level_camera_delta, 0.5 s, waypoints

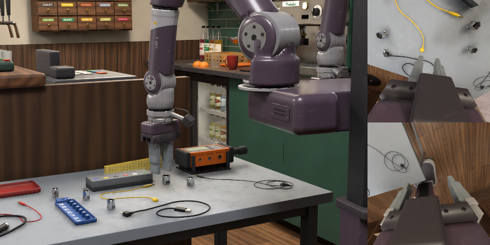R 398 277 1619, 0 100 0, 94 0 34, 94. L -62 369 1482, 0 100 1, 72 0 69, 29. Base. Camera 455, 0 17 99, 100 1 0

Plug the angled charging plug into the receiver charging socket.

R499500500500500500500 L427533363499496500504 B500500500
